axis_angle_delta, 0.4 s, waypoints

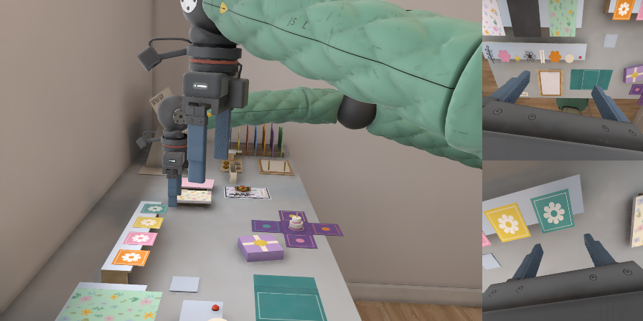R 1023 -86 96, -1 0 -100, 21 -98 0, 74. L 817 351 324, 0 0 -100, 0 -100 0, 110. Base. Camera 660 925 490, 19 -95 -27, -98 -21 6

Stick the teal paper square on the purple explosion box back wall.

right position: 2.1 0.8 -0.1; rotation: 0.28 -0.96 0.02 1.2
left position: 0.0 -0.1 0.0; rotation: 0.53 -0.82 0.21 0.1
base: 0.0 0.0 0.0
